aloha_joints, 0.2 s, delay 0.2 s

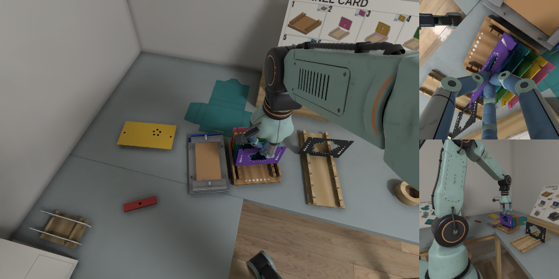R joints 26 -1 113 6 57 2, 341 -165 136, 1 -1 -100, 85 -52 1, 1, tips 0 -9 147, 6 5 146, -7 5 146. Torso joints 155. Base. Camera 168 127 638, 45 -32 -83, -58 -81 0
[0.461, -0.010, 1.978, 0.098, 0.990, 0.040, 0.01, 0.000, -0.009, 0.147, 0.006, 0.005, 0.146, -0.007, 0.005, 0.146, 0.155, 0.000, 0.000, 0.000]

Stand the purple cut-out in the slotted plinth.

[0.471, -0.007, 1.997, 0.123, 0.969, 0.006, 0.00, 0.000, 0.000, 0.142, -0.002, -0.001, 0.141, 0.000, 0.000, 0.142, 0.155, 0.000, 0.000, 0.000]
